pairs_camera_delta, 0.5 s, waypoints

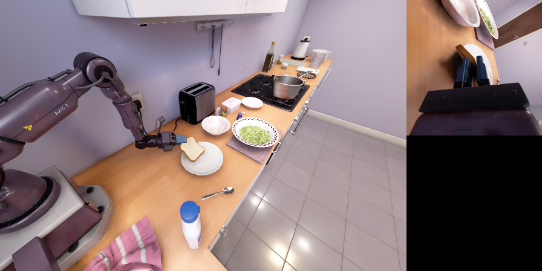R -95 20 647, 91 -3 40, 36 -38 -85, 13. Camera 1432, 0 -73 -68

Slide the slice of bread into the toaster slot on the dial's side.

position x=+14 y=-19 z=-36 rotation rx=+16.0 ry=-4.0 rz=+13.0 grip=-3
